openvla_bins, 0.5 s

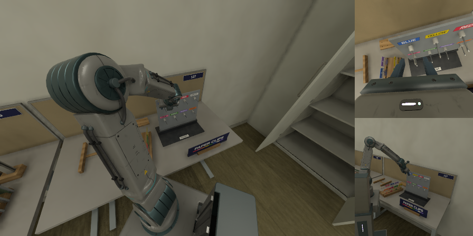R -70 -70 750, -22 20 96, 96 -14 25, 49. Base. Head -69 43. Camera 787, 0 -73 -68

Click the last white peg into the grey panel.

136 119 113 100 162 191 223 128 128 128 128 128
